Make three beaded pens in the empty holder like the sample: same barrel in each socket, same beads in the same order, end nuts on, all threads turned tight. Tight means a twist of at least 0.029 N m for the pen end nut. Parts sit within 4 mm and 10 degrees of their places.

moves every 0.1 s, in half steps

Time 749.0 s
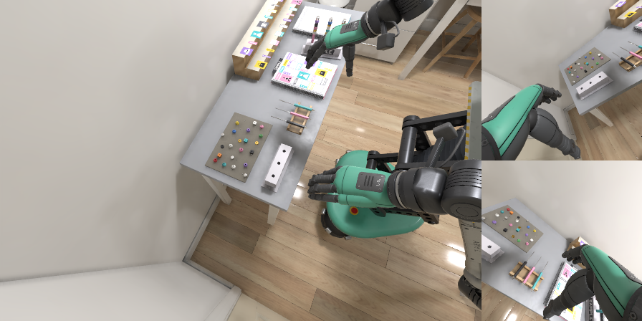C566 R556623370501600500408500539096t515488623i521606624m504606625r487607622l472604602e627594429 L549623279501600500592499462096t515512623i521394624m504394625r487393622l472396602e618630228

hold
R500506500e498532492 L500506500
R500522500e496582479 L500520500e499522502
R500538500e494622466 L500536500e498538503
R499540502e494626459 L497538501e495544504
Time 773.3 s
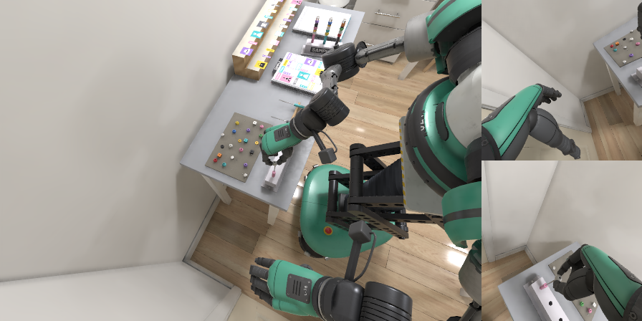C566 R514643306500600491400500494003t515534624i516559626m507544566r490542559l478541553e569631383 L516631237501600500598499479096t515512623i521394624m504394625r487393622l472396602e592639200

hold
R500504500
hold
hold
R502514501
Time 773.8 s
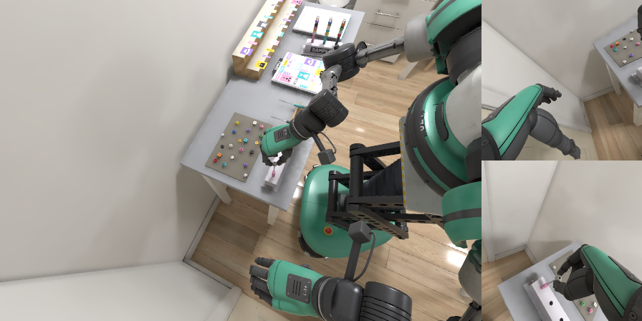C566 R514644306500600491400500494003t515534624i516559626m507544566r490542559l478541553e569632383 L516631237501600500598499479096t515512623i521394624m504394625r487393622l472396602e592639200

R500532500
R500548500
R500554500
R499552502
R500542500t500506499i501494499
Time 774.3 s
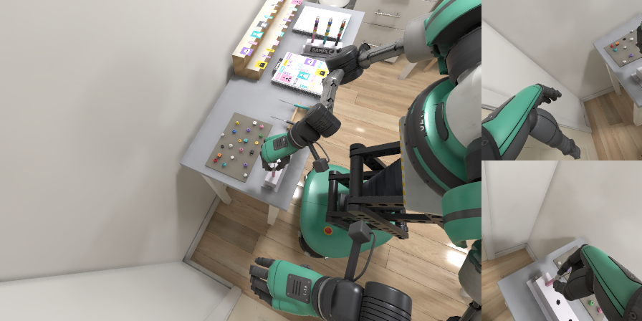C566 R514656306500600491400500494003t515534624i516559626m507544566r490542559l478541553e574635385 L516631237501600500598499479096t515512623i521394624m504394625r487393622l472396602e592639200

R500526500t500502500i500498500
Rt500499500i500501500
Rt500499500
R500500500t500498499i500502499
Rt500498500i500502500
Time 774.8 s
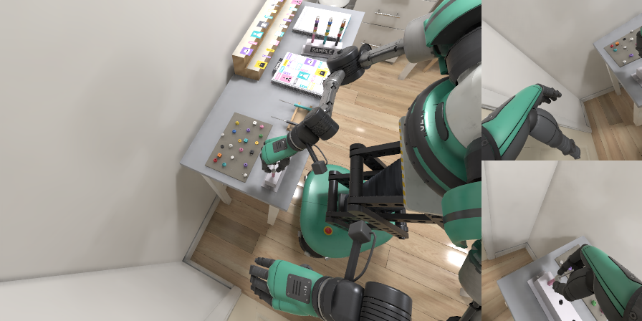C566 R514659306500600491400500494006t515532625i516561626m507544566r490542559l478541553e575637385 L516631237501600500598499479096t515512623i521394624m504394625r487393622l472396602e592639200

Rt500494500i499507500m500500501r500500501l500500501
Rt500496500i499505500m500501503r500499504l500500502
R502496501m500500504r500499505
R502482501m499501504r500499505
R500464500m499500502r500500502l500500502
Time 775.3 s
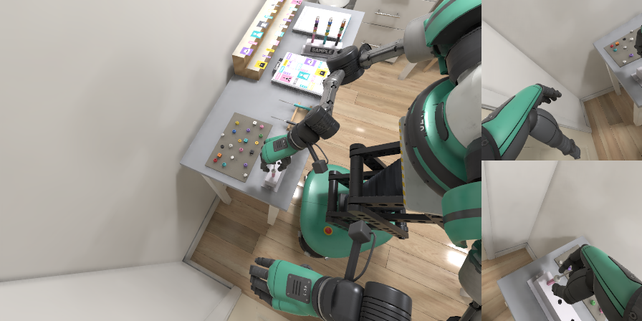C566 R515657306500600491400500494013t515528624i515566626m506545570r490540564l478541555e575636385 L516631237501600500598499479096t515512623i521394624m504394625r487393622l472396602e592639200

R500438500m499500502r500500502e475478495
R498422503m500500502e471470494
R494434518500496500500m500500502l500500502
R491458532503492499500m500500502r500500501
R493482528m500500502l501499502
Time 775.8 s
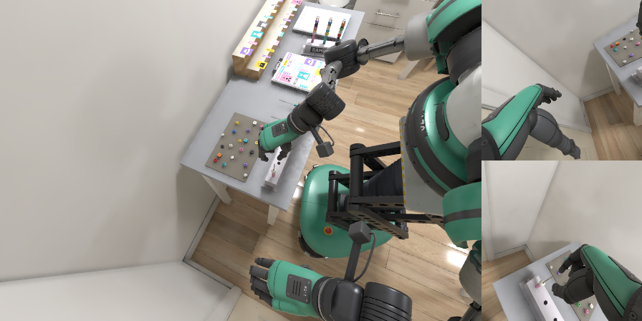C566 R513643310501600492400500491013t515528624i515566626m506544572r490540566l478540558e570631386 L516631237501600500598499479096t515512623i521394624m504394625r487393622l472396602e592639200

hold
Rm500500501
hold
R500500500
Rt500496501i500505501
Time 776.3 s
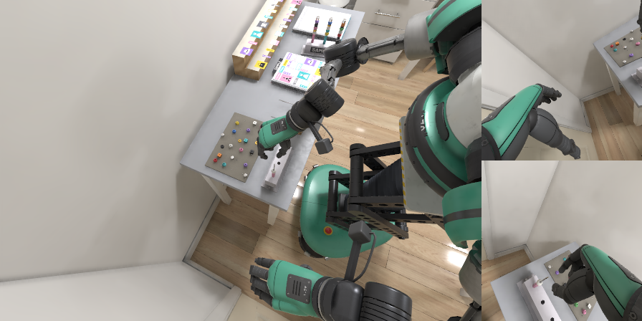C566 R513642311501600492400500491013t515527624i515566626m506544574r490540566l479540559e570630387 L516631237501600500598499479096t515512623i521394624m504394625r487393622l472396602e592639200

Rt499484502i499518502
Rt500470501i500530500
Rt500466498i500531497
Rt501474496i501523496
hold
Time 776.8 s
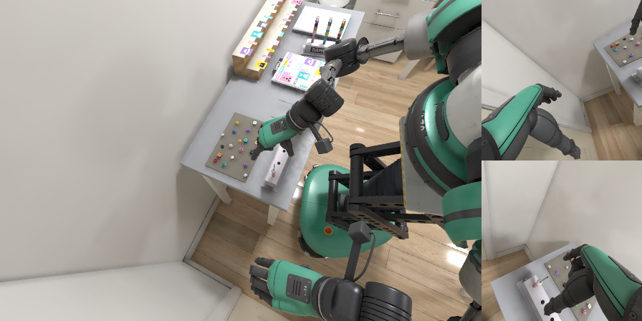C566 R513642311501600492400500491068t515491624i515604624m506544574r490540566l479540559e570630387 L516631237501600500598499479096t515512623i521394624m504394625r487393622l472396602e592639200

hold
hold
R499504506500498500500t500508502i500497501
R496510511t500514502i500492502
R494514518502496501500t500516500i500489502
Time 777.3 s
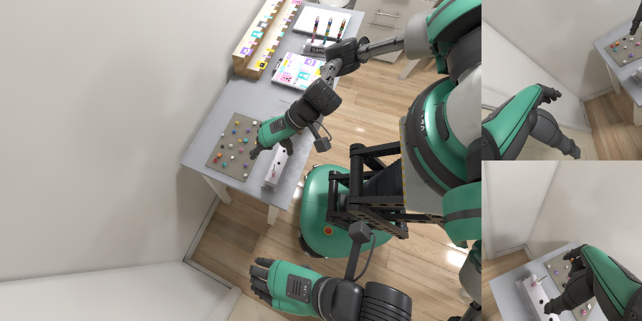C566 R512644312501600492401500490060t515497625i515600625m506544574r490540566l479540559e571630388 L516631237501600500598499479096t515512623i521394624m504394625r487393622l472396602e592639200

R493516519502496501500t500512496i500488501
R492520525502494501500t500510490i500488495
R489526531502494501500t501511484i500490491
R489528535502492501500t500510486i500489484
R487530537502492501500t501511491i501490486
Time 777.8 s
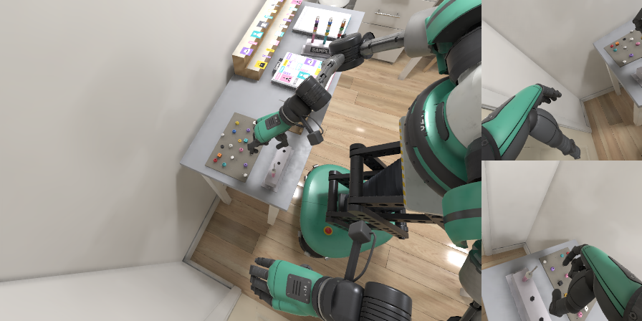C566 R510650320500600494401499484032t516516608i515580613m506544574r490540566l479540559e575631394 L516631237501600500598499479096t515512623i521394624m504394625r487393622l472396602e592639200

R486530538502492501500t500511496i501490491
R486532538502490501500t501510499i501490497
R485532540502490501500t501509500i501490500
R487534541503492499500t500497500i500499499
R487532541503492499500t500498499i500499499m500499498r500500497l500500498
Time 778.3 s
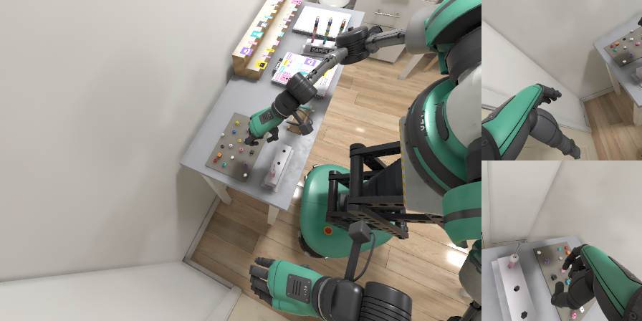C566 R507658330501600496403500476017t517525607i517569608m506544574r490540566l479540559e582631401 L516631237501600500598499479096t515512623i521394624m504394625r487393622l472396602e592639200

R486532538502492501500t500496500i501496500m500499501r499500500l500499500
R486532538502492501500t500502500i500496501
R486532538503492502500t500504500i500496500r500500502
R486532538503492502500l500500501
R487532537502492501500t500504500
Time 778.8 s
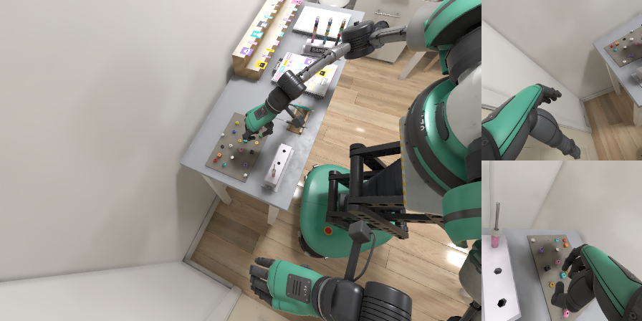C566 R503667340500600499405500469012t517527606i517565608m506543574r490540566l479539559e587631406 L516631237501600500598499479096t515512623i521394624m504394625r487393622l472396602e592639200

R489530531502492501500t500499500i500498500m500501500r500500499
R493528524502494501500t500501499i500496499m500500497r500500497l500501498
R495528516t500499500i500499500m500501500r500500499l501500500
R497526510500498500500t500503499i500498499m500500499l500500499
R498524508t501501501i500502501m500500502r500500502l500500501e502498504
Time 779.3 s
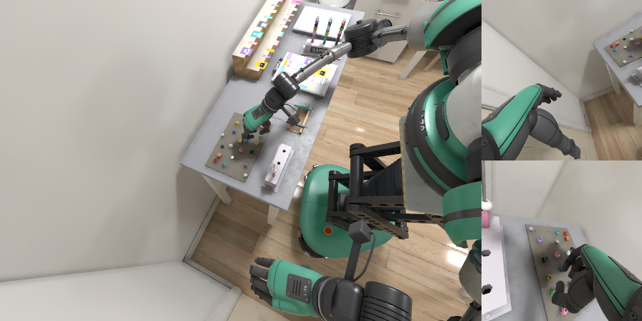C566 R501674345500600500406500465010t517529606i518563607m506543573r490540565l479539559e589631408 L516631237501600500598499479096t515512623i521394624m504394625r487393622l472396602e592639200

R498522503m500500501
R499520502
R500520500
hold
hold
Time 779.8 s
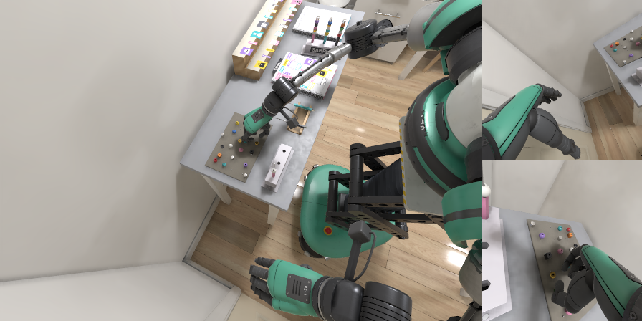C566 R501678345500600500406500465010t518529607i518565608m506543574r490540566l478539559e590632408 L516631237501600500598499479096t515512623i521394624m504394625r487393622l472396602e592639200

hold
R500500500
R501502498
R501506491
R501512487
R501518487
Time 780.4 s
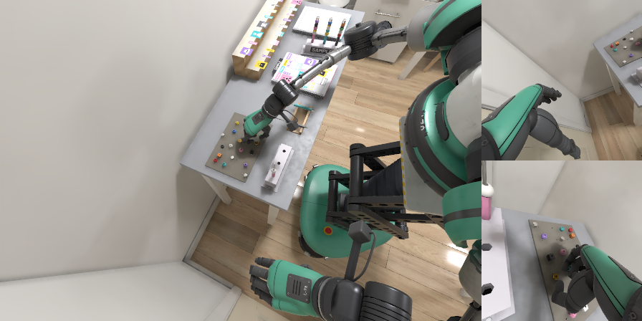C566 R502680344500600500406500465010t518529607i518565608m506543574r490540566l478539559e590632407 L516631237501600500598499479096t515512623i521394624m504394625r487393622l472396602e592639200

R501520491
R499518497
R500516500t500503500i500497500
R502512501t499505500i500495500
R500508500i500494500
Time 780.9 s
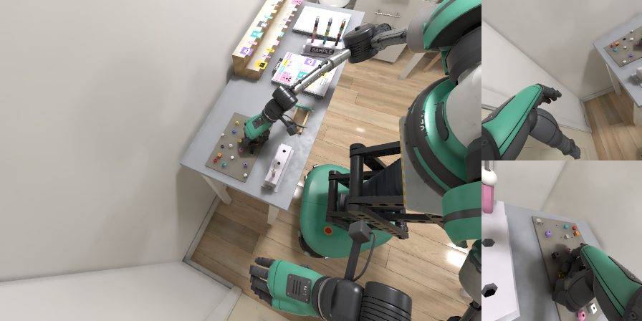C566 R502684343500600500406500465005t517532607i518561608m506543574r490540566l478539559e590634405 L516631237501600500598499479096t515512623i521394624m504394625r487393622l472396602e592639200

R500504500t500503500i501494500
Ri500495500
Rt500498499i500499499
Rt500500498i500498498m500500498r500500498l501500498
Rt500501498m500500497r500500497
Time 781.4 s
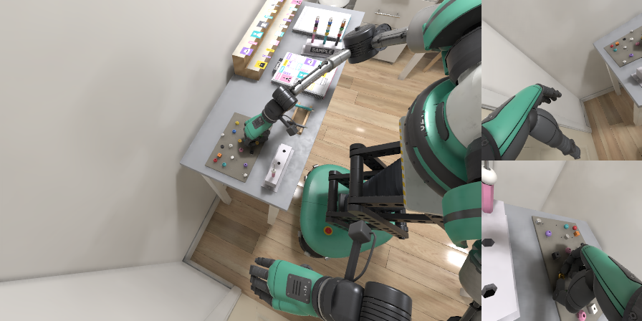C566 R501685343500600500406500465004t517532606i518558607m506543573r490540565l479539559e590634405 L516631237501600500598499479096t515512623i521394624m504394625r487393622l472396602e592639200

Rt500503499i500497499m500500497l501500497
Rm500500497r500500497
Rm500500497r500500497l500500498
R500500500m500500497r500500497l500500498
R500494500m500500497
